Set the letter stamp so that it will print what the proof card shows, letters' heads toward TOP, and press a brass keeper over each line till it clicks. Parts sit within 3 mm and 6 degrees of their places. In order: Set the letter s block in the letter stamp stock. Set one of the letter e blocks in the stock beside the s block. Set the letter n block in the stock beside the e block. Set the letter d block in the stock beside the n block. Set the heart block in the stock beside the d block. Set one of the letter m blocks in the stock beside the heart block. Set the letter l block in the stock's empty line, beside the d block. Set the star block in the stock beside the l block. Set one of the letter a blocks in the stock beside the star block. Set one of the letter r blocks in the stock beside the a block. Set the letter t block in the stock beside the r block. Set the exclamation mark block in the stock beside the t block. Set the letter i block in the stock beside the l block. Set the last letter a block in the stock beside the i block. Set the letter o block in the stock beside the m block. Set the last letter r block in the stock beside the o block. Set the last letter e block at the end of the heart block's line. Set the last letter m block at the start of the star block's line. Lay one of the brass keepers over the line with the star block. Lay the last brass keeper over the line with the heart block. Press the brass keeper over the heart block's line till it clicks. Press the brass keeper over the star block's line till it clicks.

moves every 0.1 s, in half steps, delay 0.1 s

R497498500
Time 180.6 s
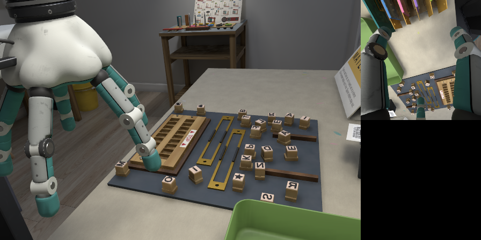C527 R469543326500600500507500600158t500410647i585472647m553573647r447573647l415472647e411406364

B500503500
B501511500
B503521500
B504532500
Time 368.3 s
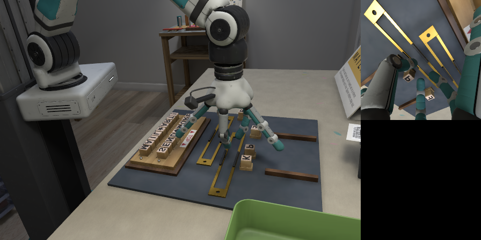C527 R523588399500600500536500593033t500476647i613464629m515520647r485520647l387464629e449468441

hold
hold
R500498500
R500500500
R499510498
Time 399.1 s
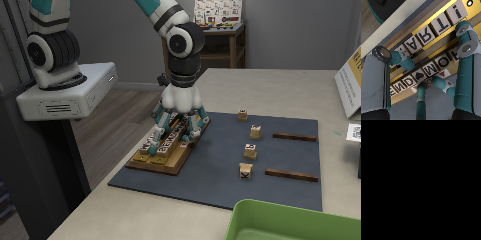C527 R491594419484598506592517464046t500468632i594469643m517525633r483525633l405469642e438460449

hold
R497494502i499501501
R497484502
R497472500
R499466498t500502500i509497494r499501500l491497494
R496476498500492500500i513496492m501500500l487495491
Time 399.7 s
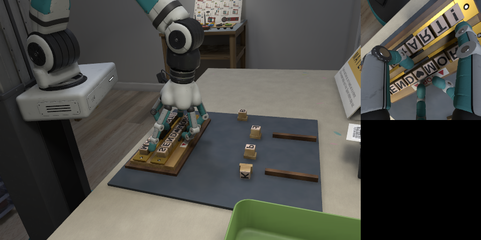C527 R491591419484599506592517464046t500467633i593470643m517525633r483525633l406470643e436459450

R493488498501482502500t500500501i513496491m502502501r498502501l488495491
R490492497500470503500t500496505i511496491m504505505r496504505l490497493
R488492494500460503500t500493508i508498493m505507509r495507509l493498494
R485490494501450504500t500491510i506498495m504505508r496505508
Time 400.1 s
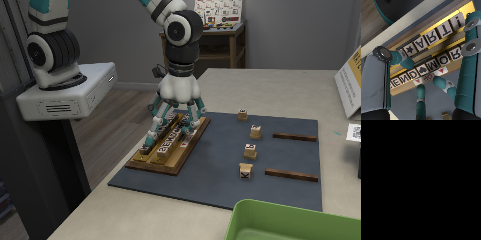C527 R490587419482598504596518476050t500467635i607465634m519527634r481527635l392465633e434458451

R482488493501444504500m504505507r496505507
R482488493499442506500
R482488493498444504500
R484488492498448504500
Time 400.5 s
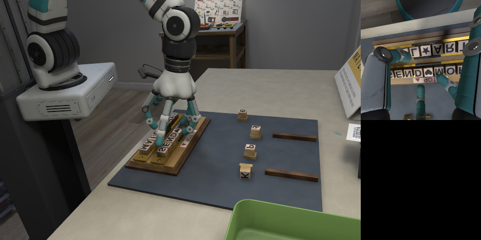C527 R487585417479598496596521516068t500458645i613463629m525534644r475534645l388464630e432457453

R485490494498454504500l499500500
R489494496500466503500
R490496497498478501500
R493504498500490500500
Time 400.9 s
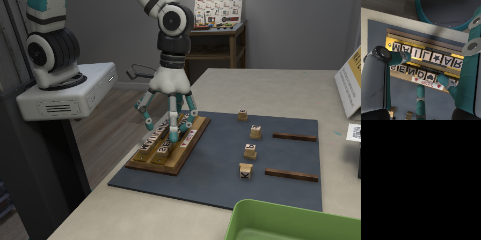C527 R484584416479597488585524547069t500458645i613463629m525534645r475535645l387464629e428455455

R497514500
R500520500
R500518500
R499514498
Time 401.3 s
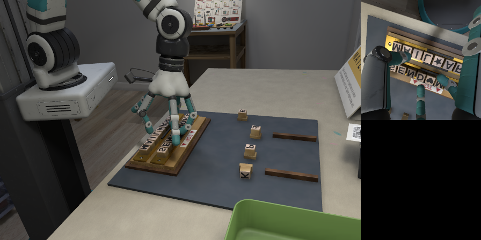C527 R484586416480597488583524551069t500458645i613463629m525534645r475535645l387464629e429456455

R497514500
R497512500
R496514501r500501500
R494516499
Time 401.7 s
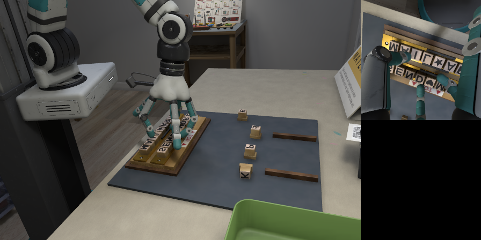C527 R484588416480597488583523551068t500458645i613463629m525533644r475533644l387464629e431456454

R494516499m499503501
Rm499504502r500504502
R493512498498500504500
R493504498m499505503r501505503
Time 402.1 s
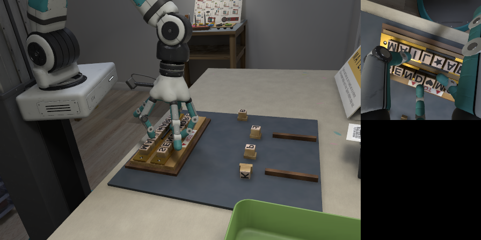C527 R484589416482598488583522551066t500458645i613463629m525532643r475532643l387464629e431456454

R494496499m499505503r501505503
R496488498m499505503r501505502
R497480500
R497472500m501500500r500500499
